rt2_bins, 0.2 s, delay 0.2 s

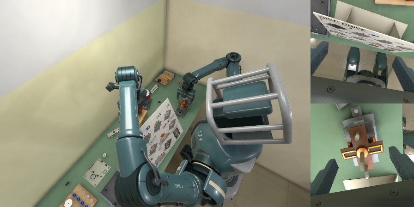R 320 -270 129, 0 0 -100, -100 -1 0, 88. L 393 138 432, 0 0 -100, 0 -100 0, 110. Base. Camera 127 376 958, 34 -50 -80, -84 -55 -1

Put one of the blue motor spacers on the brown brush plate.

0 130 126 141 129 128 124 148 128 128 128 128 128 128 0 128 128 128
